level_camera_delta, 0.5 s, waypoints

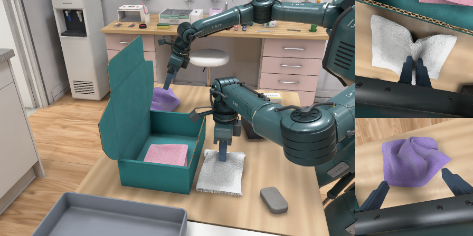R -45 506 1189, -34 94 8, 23 0 97, 110. L 113 554 743, -1 100 0, 20 0 98, 8. Base. Camera 1411, -2 50 87, 100 3 0

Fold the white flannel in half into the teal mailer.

R501500500 L500420510499500500496 B500500500
